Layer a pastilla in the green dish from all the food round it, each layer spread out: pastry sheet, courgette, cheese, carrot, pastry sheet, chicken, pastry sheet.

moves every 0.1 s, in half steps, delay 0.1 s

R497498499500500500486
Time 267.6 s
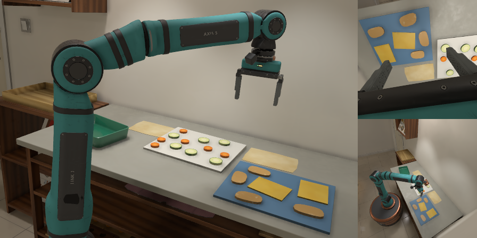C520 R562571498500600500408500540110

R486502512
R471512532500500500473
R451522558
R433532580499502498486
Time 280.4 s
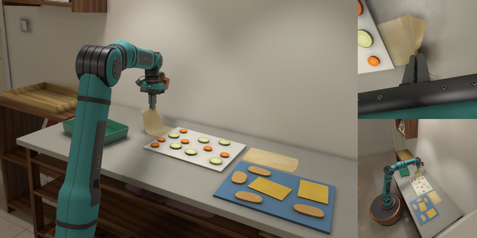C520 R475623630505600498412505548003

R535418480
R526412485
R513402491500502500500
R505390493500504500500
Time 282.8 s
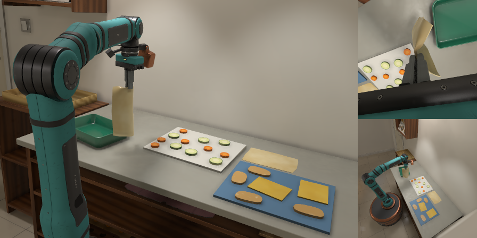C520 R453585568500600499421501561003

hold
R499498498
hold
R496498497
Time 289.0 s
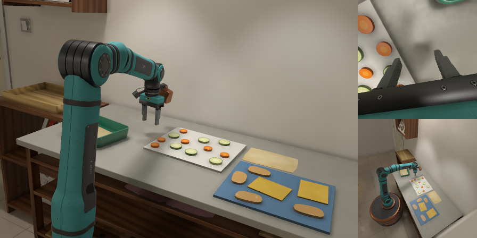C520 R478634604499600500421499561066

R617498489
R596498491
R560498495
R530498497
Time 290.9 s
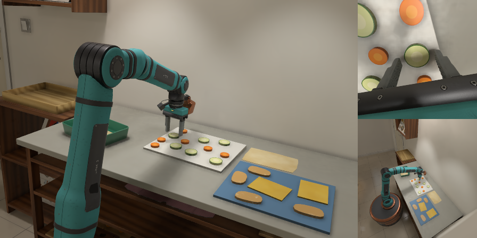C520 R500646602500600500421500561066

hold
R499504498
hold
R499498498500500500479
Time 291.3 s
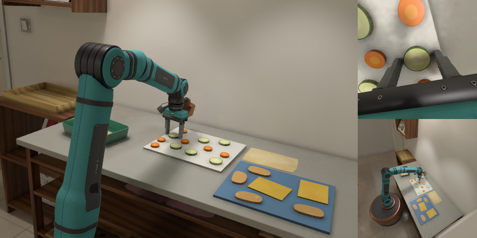C520 R500648602500600500421500561066

hold
hold
R499498498502500499497
hold
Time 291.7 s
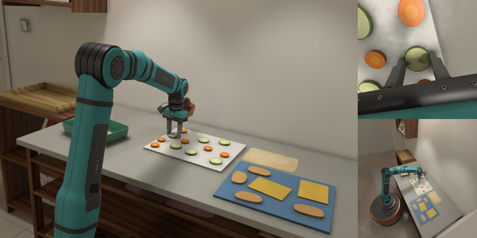C520 R500648602500600500421500561045

hold
hold
R499498498498500501522
R499494498
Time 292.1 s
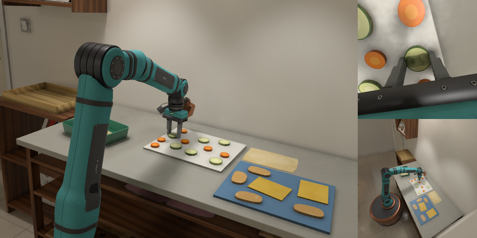C520 R500648602500600501421500561045

R500478500
R500456500
R499430498
R499414498
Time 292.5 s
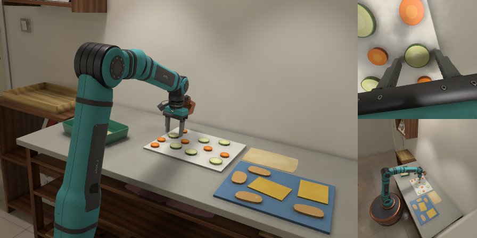C520 R501644602500600500421500561067

R499414498
R500428500
R500456500
hold
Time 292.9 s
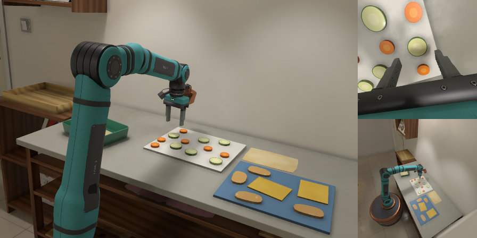C520 R501631602500600500421500561067

R499492498
hold
hold
R498522496
R498548496
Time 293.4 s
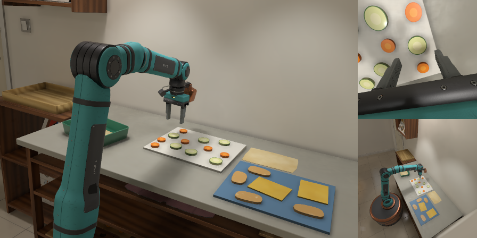C520 R501629603500600500421500561067

R498572496
R498578496
R498568496
R498552496
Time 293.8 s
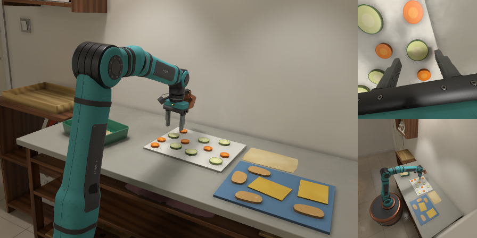C520 R500640602500600500421500561067

R499534498
R499520498
hold
R499502498
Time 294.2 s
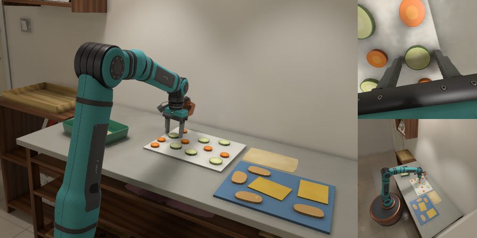C520 R500648602500600500421500561067

hold
R497498499499500498477
hold
hold
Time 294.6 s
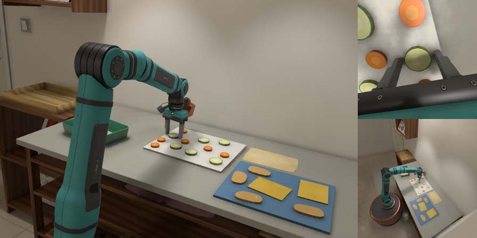C520 R500648602500600500421500561057

hold
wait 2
R497470499
R490442498
R470412497
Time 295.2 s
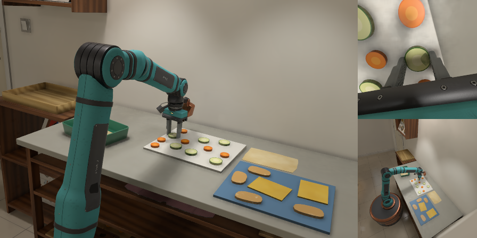C520 R500647602500600499421501561046

R443402497
R411420495
R386446494501500502500
R370472495
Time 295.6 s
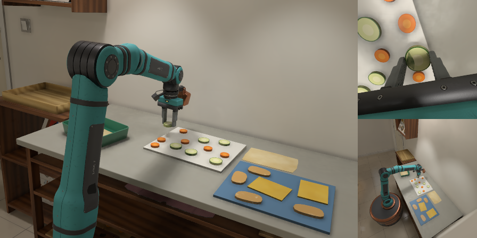C520 R492633602501600499421501561046

R364488496
R361496495
R361498495
R361498495
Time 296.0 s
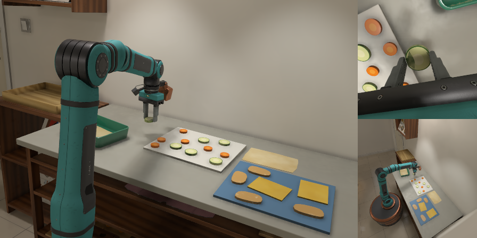C520 R470630602500600500421501561046

R361498495501502502500
R361498495
R360498493
R360500493
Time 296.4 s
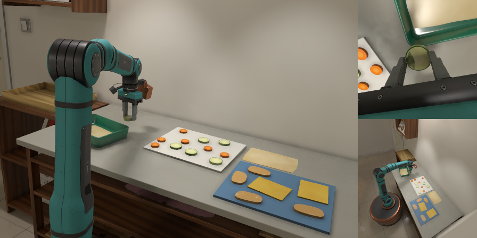C520 R446629601501600500421500561046

R360500493
R361498495
R361498495
R361498495
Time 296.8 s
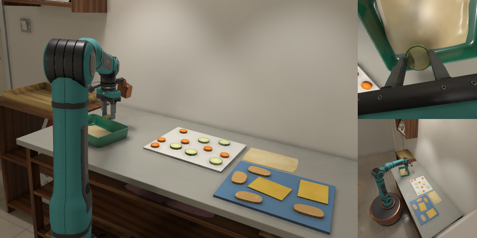C520 R423629601501600500421500561046

R363498494
R379498495501502502500
R402498495
R438498497
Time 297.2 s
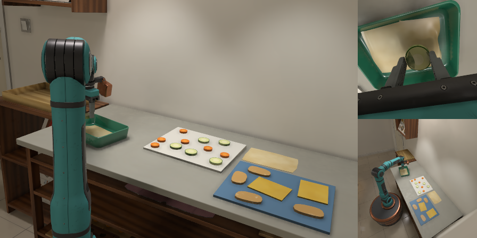C520 R398629600501600500421500562046

R470498497
hold
hold
hold
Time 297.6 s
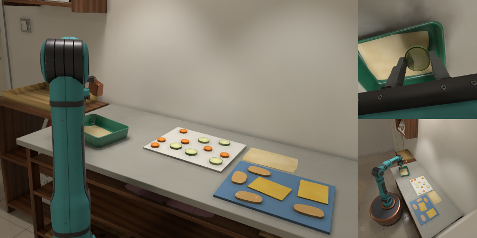C520 R392629600500600500422500562046

hold
hold
hold
R503496496
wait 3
R500524500
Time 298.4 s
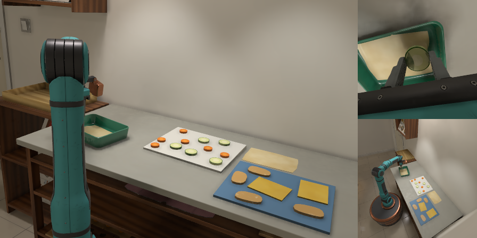C520 R392629600500600500422500562046

R496552502
R496576502
R496582502
R498572501500500500500
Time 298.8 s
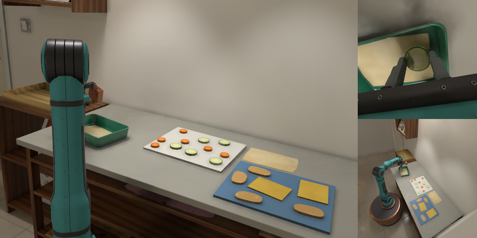C520 R392638601500600500422500562046

R499556498
R501536497
R501522497500500500512
hold
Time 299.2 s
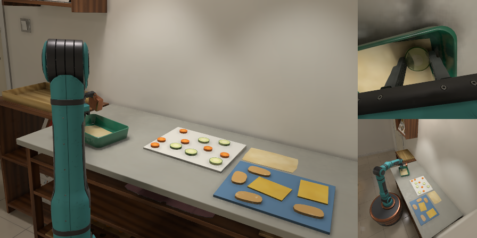C520 R391648601500600500422500562046

hold
hold
hold
hold
R505470497
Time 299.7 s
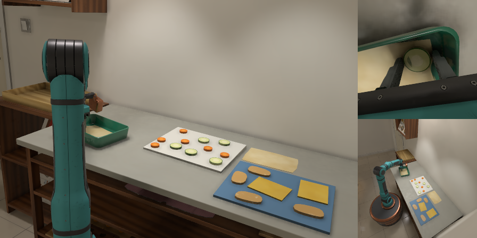C520 R391649601500600500422500562058

R515442495500500500503
R545418487
R577418480
R609438473
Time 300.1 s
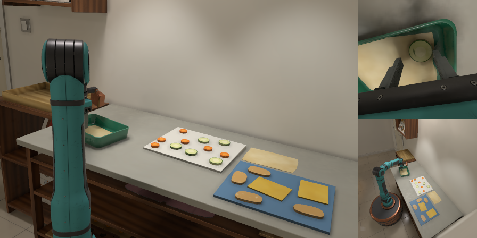C520 R395640600500600500422500562061

R625464469
R635484467
R639496465500500500504
R641498464
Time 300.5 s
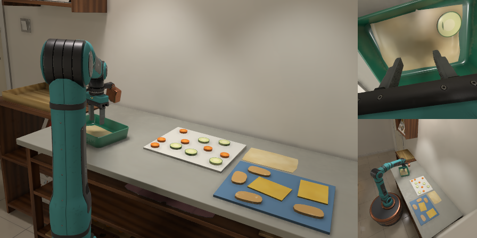C520 R419634594499600500422499562065

R641500466
R641498466
R641498466501500497503
R641498466
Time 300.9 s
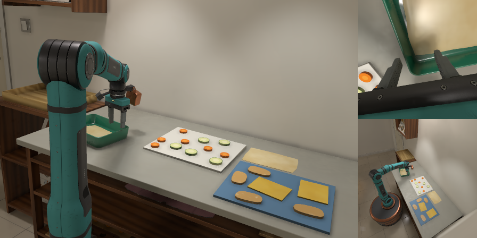C520 R440634589499600500422499562068

R639500465
R641500464
R641500464
R641500466
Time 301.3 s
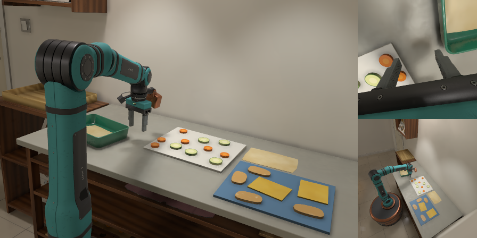C520 R463634584499600501422499562068

R640500467
R640498467
R638498467
R624498470
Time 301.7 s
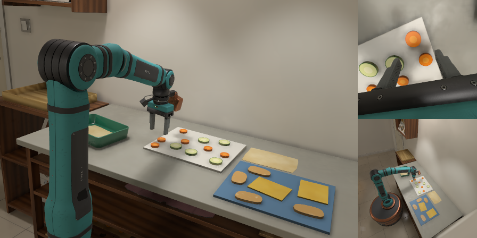C520 R490634577499600501422499562068

R601500474
R564500481
hold
hold
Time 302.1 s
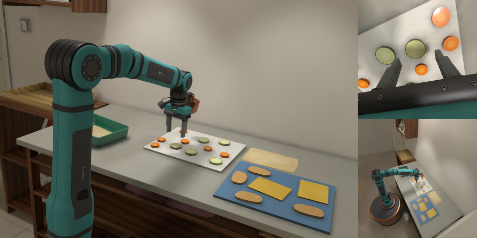C520 R503634574499600501422499562068

hold
R500498500
hold
hold
hold
R497498499
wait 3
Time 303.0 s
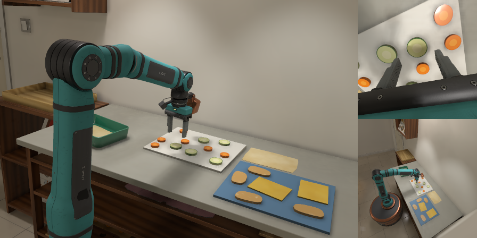C520 R503634574500600500422500562068

R497530499
R496560497
R498574496
R497564495
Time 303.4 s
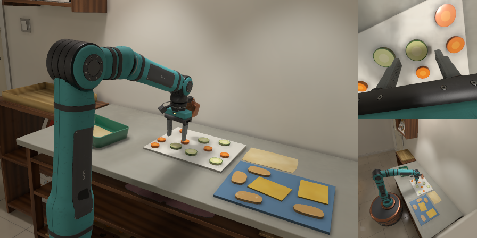C520 R503640574500600500422500562068

R498542496
R498524496499500498500
R499510498
R499504498
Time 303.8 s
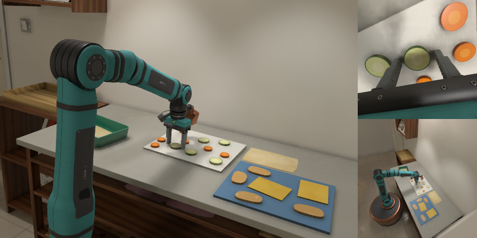C520 R503648573500600500422500562068

hold
R499498498500500500477
hold
hold
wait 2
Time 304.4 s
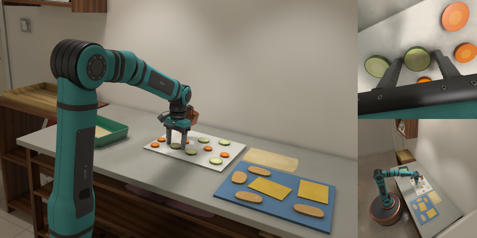C520 R503648573500600500422501562068

hold
hold
hold
R496470500
R490442503
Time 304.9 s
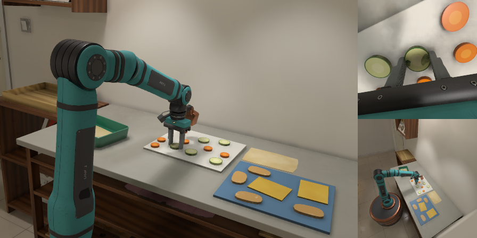C520 R503648573500600499422501562046

R470412511
R448402521
R416418533
R393444542
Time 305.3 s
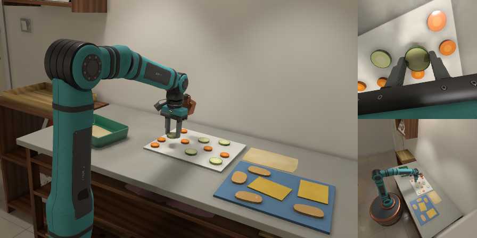C520 R497634576501600500422501562046

R378470547
R373486550501500502500
R371494550
R369498551
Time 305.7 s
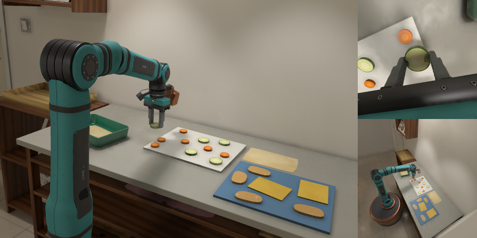C520 R475629585501600500422501562046

R369498551
R369498551
R369498551
R369498551
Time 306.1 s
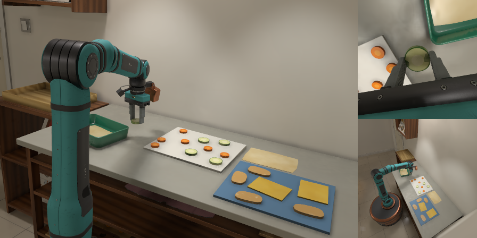C520 R456629593501600500422501562046

R369500551
R369500551
R369498551
R371498550
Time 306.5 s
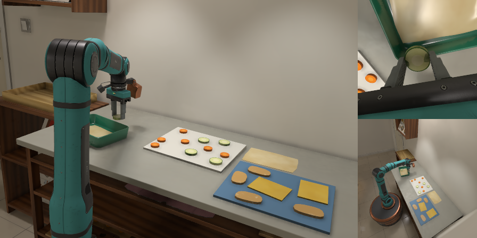C520 R434629603501600500422501562046

R371496550
R373498550
R386498545
R407500537
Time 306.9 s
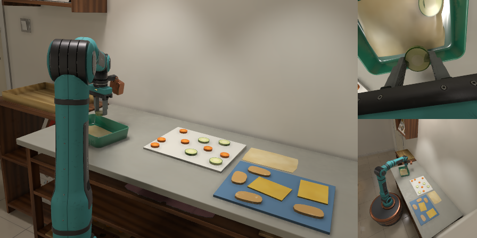C520 R412629612501600500422501562046

R442498522
hold
hold
hold
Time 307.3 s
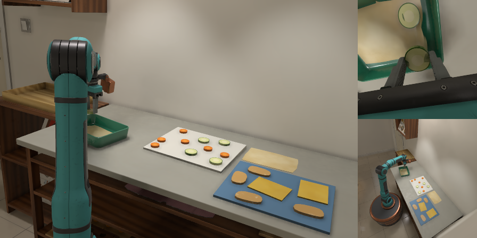C520 R402629616500600500422501562046

R501498497501500502500
hold
R502512499
R502538499
R503564501
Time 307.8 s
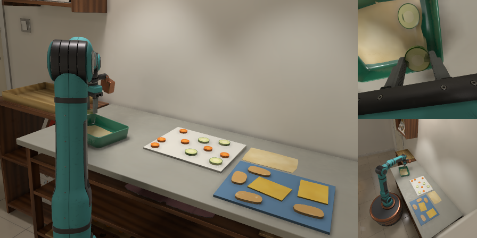C520 R402630616500600500422500562046

R503580501
R502578499
R501566497
R501548497
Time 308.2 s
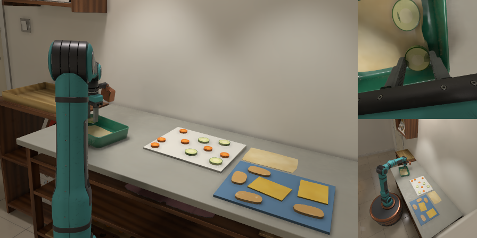C520 R403643616500600500422500562046

R501528497503498501500
R501516497503498501512
hold
R501500497500500500500
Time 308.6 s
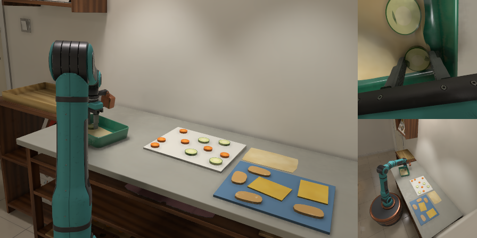C520 R403649616499600501421499561058

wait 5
R501496497
hold
hold
R504470496
